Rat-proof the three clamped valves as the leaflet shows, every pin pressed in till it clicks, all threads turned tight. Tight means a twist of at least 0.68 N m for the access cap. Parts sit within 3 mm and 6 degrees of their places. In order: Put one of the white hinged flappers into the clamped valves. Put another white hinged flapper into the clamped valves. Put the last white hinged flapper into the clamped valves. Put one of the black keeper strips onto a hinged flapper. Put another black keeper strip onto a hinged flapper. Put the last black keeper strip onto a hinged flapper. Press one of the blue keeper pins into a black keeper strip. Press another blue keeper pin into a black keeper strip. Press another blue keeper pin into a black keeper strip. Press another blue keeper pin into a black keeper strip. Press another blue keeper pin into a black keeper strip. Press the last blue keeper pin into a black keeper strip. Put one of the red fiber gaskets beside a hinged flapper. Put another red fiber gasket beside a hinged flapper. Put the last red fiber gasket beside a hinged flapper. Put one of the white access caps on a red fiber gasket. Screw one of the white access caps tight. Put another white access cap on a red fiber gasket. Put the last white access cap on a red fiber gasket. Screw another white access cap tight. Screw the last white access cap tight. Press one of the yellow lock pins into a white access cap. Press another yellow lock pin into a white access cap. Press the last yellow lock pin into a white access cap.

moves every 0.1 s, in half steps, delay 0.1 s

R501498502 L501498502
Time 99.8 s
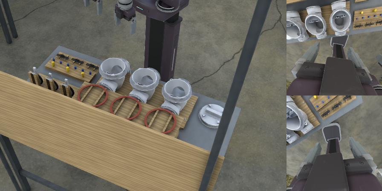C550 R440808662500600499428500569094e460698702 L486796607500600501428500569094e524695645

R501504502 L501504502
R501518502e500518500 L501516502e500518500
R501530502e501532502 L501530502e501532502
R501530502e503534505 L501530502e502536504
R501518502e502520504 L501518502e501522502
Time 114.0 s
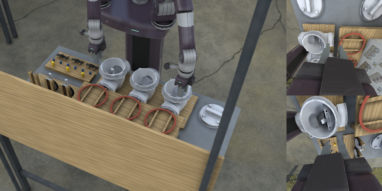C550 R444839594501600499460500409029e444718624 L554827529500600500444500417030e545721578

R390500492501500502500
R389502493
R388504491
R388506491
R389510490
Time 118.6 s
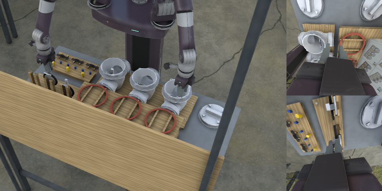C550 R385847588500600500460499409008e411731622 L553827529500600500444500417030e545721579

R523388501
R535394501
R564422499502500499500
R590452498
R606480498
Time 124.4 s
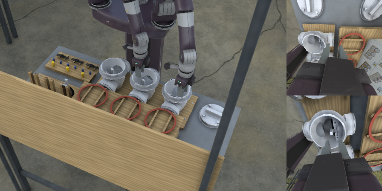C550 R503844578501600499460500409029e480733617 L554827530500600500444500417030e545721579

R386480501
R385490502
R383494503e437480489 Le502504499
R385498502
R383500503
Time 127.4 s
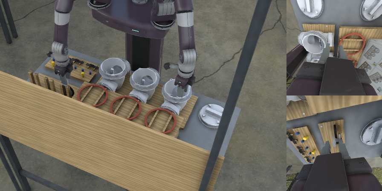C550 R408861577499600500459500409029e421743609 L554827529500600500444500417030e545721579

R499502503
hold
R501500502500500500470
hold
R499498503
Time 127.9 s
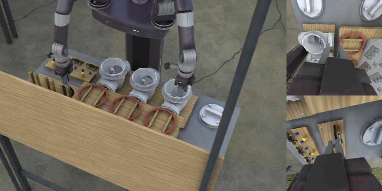C550 R408862577499600500459500409009e421744608 L554827529500600500444500417030e545721579

hold
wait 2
R501478502
R501456502
R501432502
R504414503
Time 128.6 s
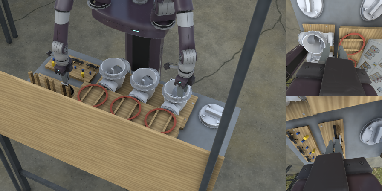C550 R408856577499600500459500409008e422738611 L554827529500600500444500417030e545721579

R507396501
R514390501
R522390502
R530392501
R550402500
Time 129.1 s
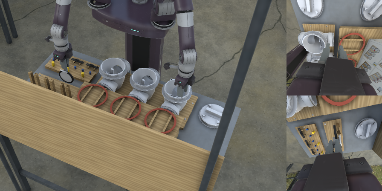C550 R411830577499600499459499409008e430720622 L554827529500600500444500417030e545721579

R572420502
R591452500
R605478499
R612494500
R613496502
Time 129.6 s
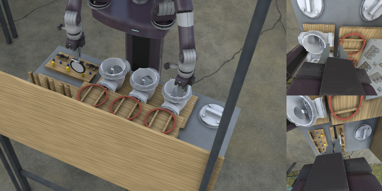C550 R433816576499600500459499409008e443713628 L554827529500600500444500417030e545721579

R613498502
R613498502
R613500502
R612500500499500498500
R612502500
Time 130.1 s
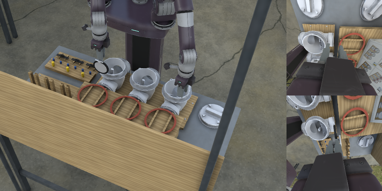C550 R462816576499600500459500409008e457713627 L554827529500600500444500417030e545721579

R612504500
R606512501
R597518501
R581524501
R563524502
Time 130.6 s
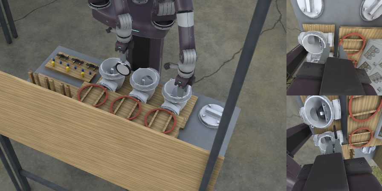C550 R489819575499600500459500409008e470719624 L554827529500600500444500417030e545721579

R545522503
R530516501
R515508503
R505502504
hold
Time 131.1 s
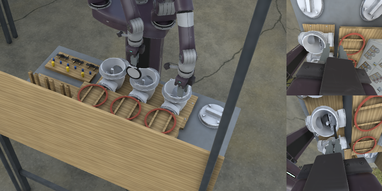C550 R498824575500600500459500409008e474722623 L554827529500600500444500417030e545721579

hold
hold
B500501500
B499507500
B496518500
B493530500
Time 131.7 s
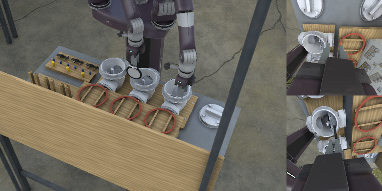C550 R499824575500600500459500409008e477722622 L555827529500600500444500417030e548721578

B491542500
B490551500
B488557500
B487559500
B488558500
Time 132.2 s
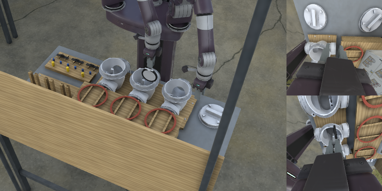C550 R525824569500600500459500409008e503722616 L580827524500600500444500417030e574721572

B489553500
B490547500
B492537500
B495524500
B498511500
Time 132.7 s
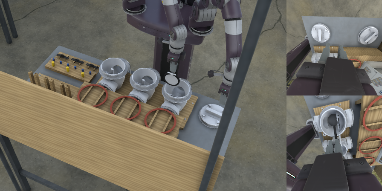C550 R549824564500600500459500409008e525722612 L604827518499600500444500417030e595721568

hold
hold
hold
hold
hold
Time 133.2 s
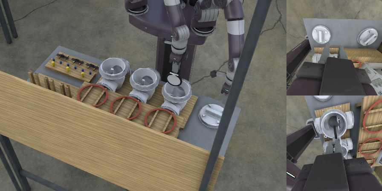C550 R549824564500600500459500409008e526722611 L604827518500600500444500417030e596721567

hold
hold
hold
R505516497
R516536491
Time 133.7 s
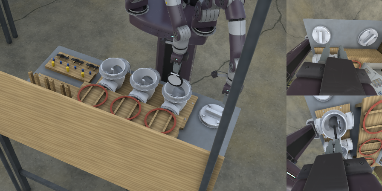C550 R550824564500600500459500409008e525722611 L605827518500600500444500417030e596721567

R518554490
R514562492
R507568496 L499498503
R503568501
R499564503
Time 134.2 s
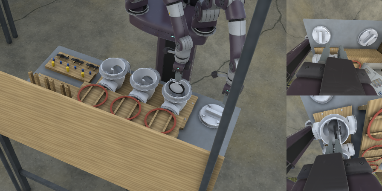C550 R554840561500600500459500409008e531734604 L605827518500600500444500417030e596721567

R497560504
R499546503
R499534503
R499516503
R497504504
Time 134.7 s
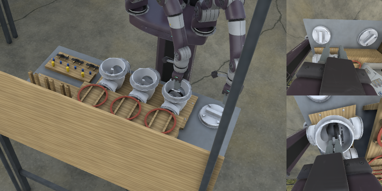C550 R554853561500600500459500409008e533742600 L605827518500600500444500417030e596721567

R497498504
hold
R498500501
R496510493
R493522488
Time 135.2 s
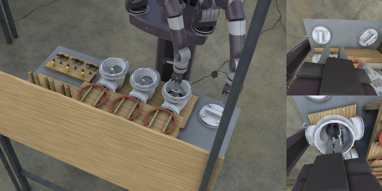C550 R553854561500600500459500409008e533743600 L605827518500600500444500417030e596721567

R491526489
R494524494
R497518499
R498516501
R499508503
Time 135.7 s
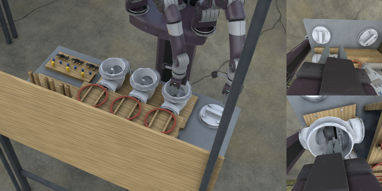C550 R552860559500600500459500409008e533748597 L605827518500600500444500417030e596721567

R499502503
hold
hold
R499498503500500500513
hold
hold
